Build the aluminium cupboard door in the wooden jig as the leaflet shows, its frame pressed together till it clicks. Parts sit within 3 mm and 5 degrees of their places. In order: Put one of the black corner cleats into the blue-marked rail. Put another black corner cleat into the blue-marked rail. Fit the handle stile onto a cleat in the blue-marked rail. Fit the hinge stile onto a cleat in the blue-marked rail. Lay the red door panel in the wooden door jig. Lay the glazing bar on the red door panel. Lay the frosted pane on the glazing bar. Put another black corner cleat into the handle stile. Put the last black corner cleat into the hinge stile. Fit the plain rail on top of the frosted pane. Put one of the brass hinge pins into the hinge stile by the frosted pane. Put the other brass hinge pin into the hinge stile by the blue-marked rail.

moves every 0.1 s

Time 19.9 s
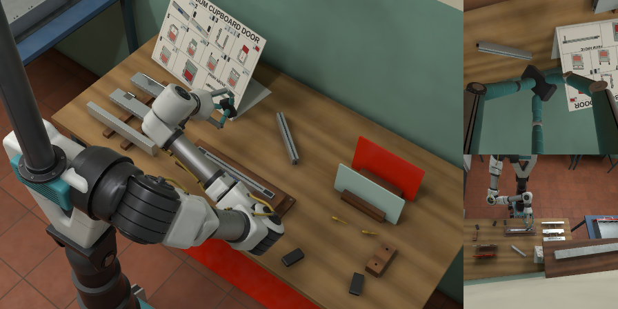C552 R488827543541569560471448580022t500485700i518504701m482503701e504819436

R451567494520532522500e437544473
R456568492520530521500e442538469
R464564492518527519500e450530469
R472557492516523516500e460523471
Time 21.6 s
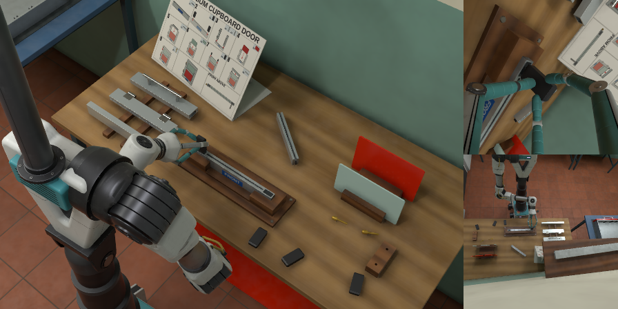C552 R467865540550562561535422551022t500485700i518504701m482503701e477836421

R498513499501500499500
R499515500
R499517500
R499517500
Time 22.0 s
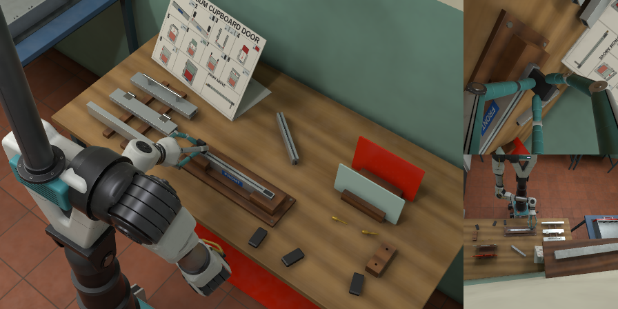C552 R467869540550561561535421551022t500485700i518504701m482503701e476836420

R499515500
R499513499
hold
R499504499
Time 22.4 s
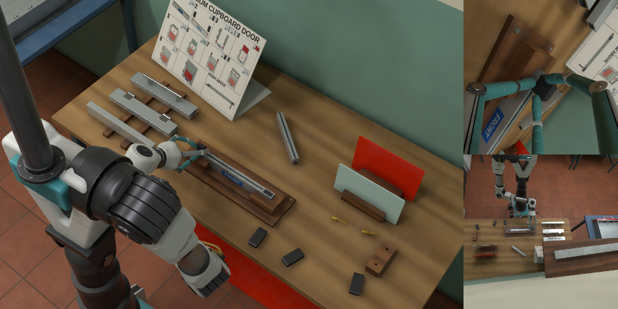C552 R467873540550561561535421551022t500485700i518504701m482504701e476837419

hold
R499501500
hold
hold
Rt500487500i511506500m489506500
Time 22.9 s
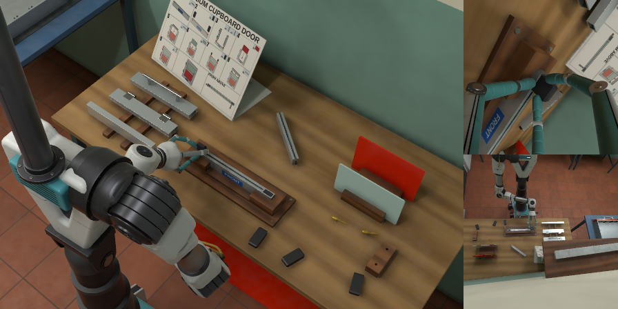C552 R467874540550561561534421551022t500485700i518504701m482504701e476837419

Rt500484500i518510500m482510500
Ri518510499m482510499
Rt500484500i511505500m490505500
Rt500478500i498499500m502499500
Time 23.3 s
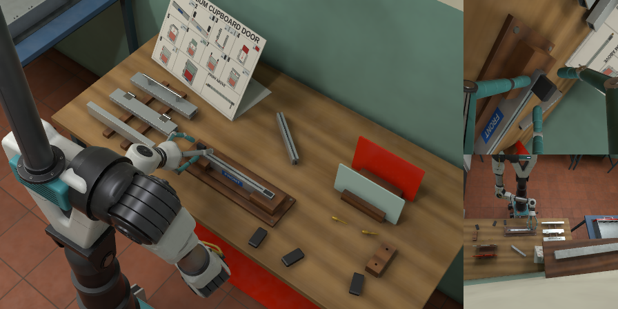C552 R467873540550561561535421551055t500476698i536514701m464514701e476837419

Rt500474502i493496501m507496501
Rt500470503
Rt500473503i496498500m504498500
Rt500476504m502499500
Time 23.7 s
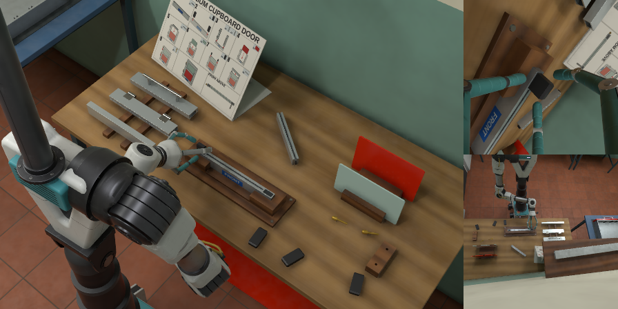C552 R467872541550561561534421550050t500469698i529511702m471511702e476837419

Rt500478504
Rt500481504
Rt500481504
hold
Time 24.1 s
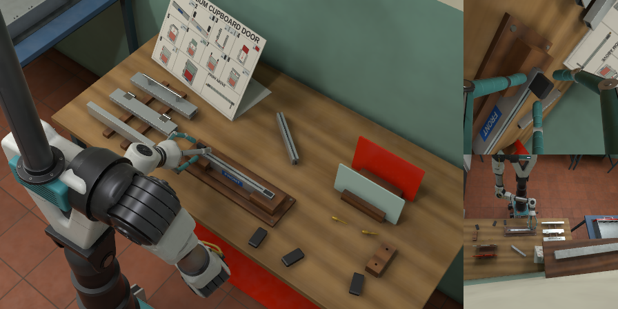C552 R467872540550561561534421550048t500469700i528510702m472510702e476837419

Rt500479503
Rt500502499i496504498m503504498
R498505497
R496502495
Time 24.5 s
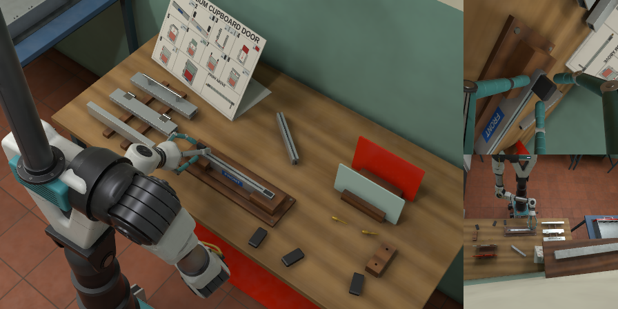C552 R467873540550561561535421551042t500475699i525513700m475513700e476837419

R493493491t500497500e501500496
R488486485t500496500e500501494
R482478478e497502490
R478472472499499498500e495502488
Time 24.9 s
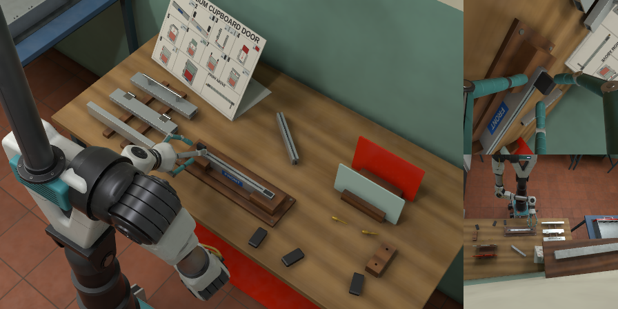C552 R463869535550561561535421551044t500471699i524514700m475514700e475837417

R484469469494492493500t500500501e505500489
R495471469487484486500e520495491
R514477471482478480500e539490491
R528483473480475477500e552484489
